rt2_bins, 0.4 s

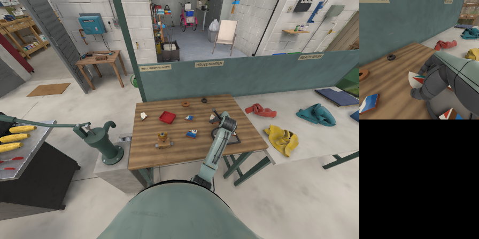R 680 -299 88, 50 34 -80, 53 -85 -2, 32, tips 19 20 149, 20 89 150, 8 54 76, -14 52 68. Base. Camera 109 -6 739, 67 -5 -74, -7 -100 0

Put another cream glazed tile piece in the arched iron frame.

0 99 118 124 128 129 73 217 128 128 128 128 128 128 128 128 128 128 128 128 128 128 128
